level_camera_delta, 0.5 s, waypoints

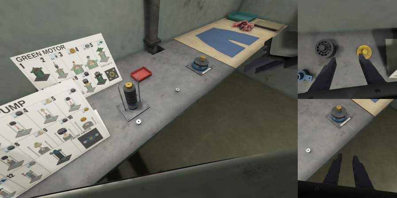R 386 246 331, 14 82 55, 97 1 -26, 28. L -707 317 270, -30 93 23, 69 4 72, 60. Base. Camera 528, 0 79 61, 100 0 0

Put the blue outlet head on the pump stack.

R500500500 L440545409504457506500 B500500500
